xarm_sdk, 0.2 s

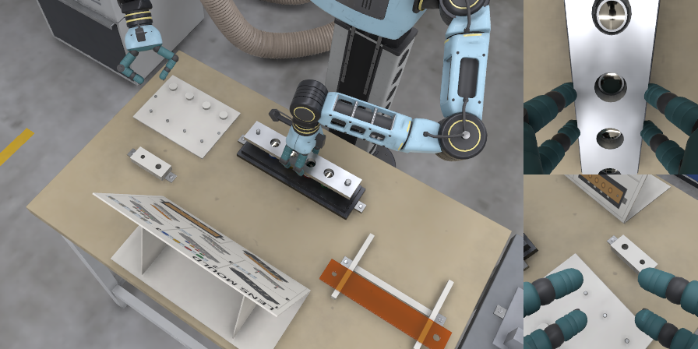R 490 -278 173, 48 57 -67, 77 -64 0, 37, tips 19 -26 111, 19 26 111, -19 26 111, -19 -26 111. L 394 87 77, 0 0 -100, -100 -5 0, 49, tips 19 32 130, 19 -33 131, -19 -33 131, -19 32 131. Base. Camera 992 407 1201, -39 -29 -87, -60 80 1
right.set_servo_cartesian([489.9, -278.0, 172.8, -179.9, -48.1, 49.9])
right.set_gripper_position(279)
right.move_thumb(18.6, -26.4, 110.7)
right.move_index(18.6, 26.5, 110.8)
right.move_middle(-18.6, 26.5, 110.8)
right.move_ring(-18.6, -26.4, 110.8)
left.set_servo_cartesian([393.9, 87.5, 76.7, -179.9, 0.1, -87.2])
left.set_gripper_position(373)
left.move_thumb(18.6, 32.3, 130.1)
left.move_index(18.6, -32.9, 131.1)
left.move_middle(-18.6, -33.0, 131.1)
left.move_ring(-18.6, 32.4, 131.1)
base.move(0.0, 0.0, 0.0)

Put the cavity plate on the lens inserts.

right.set_servo_cartesian([490.3, -277.9, 172.7, -179.9, -48.1, 49.9])
right.set_gripper_position(280)
right.move_thumb(18.6, -26.9, 110.8)
right.move_index(18.6, 26.2, 110.4)
right.move_middle(-18.6, 26.7, 110.7)
right.move_ring(-18.6, -26.1, 110.4)
left.set_servo_cartesian([394.7, 87.1, 71.3, -179.9, 0.0, -87.2])
left.set_gripper_position(262)
left.move_thumb(18.6, 5.5, 121.4)
left.move_index(18.6, 9.1, 113.1)
left.move_middle(-18.6, 8.8, 114.2)
left.move_ring(-18.6, -8.8, 114.2)
base.move(-0.1, -0.1, 0.0)
